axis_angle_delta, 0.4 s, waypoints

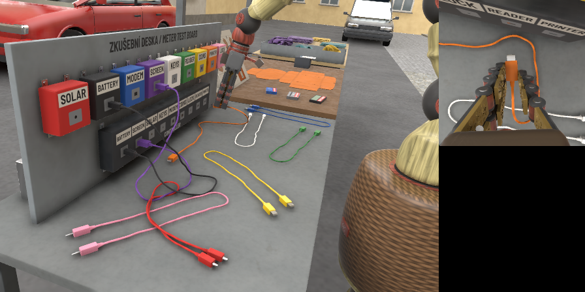R 584 -361 100, 22 0 -98, 0 -100 -1, 17. Base. Camera 539 814 435, 3 -92 -39, -99 -7 8

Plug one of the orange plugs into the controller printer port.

position: 0.8 -4.8 -0.6; rotation: 0.00 0.00 -1.00 15.6; gripper: 1.4
